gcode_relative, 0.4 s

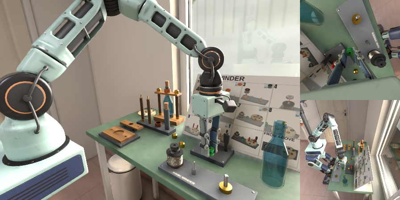R 400 -321 851, 1 0 -100, -93 36 -1, 25. Base. Camera -71 -485 1157, 73 62 -27, 63 -77 -8

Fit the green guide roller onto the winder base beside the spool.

G91 G1 X-36.8 Y10.9 Z12.6 A-0.2 B-0.3 C27.5 S19.1
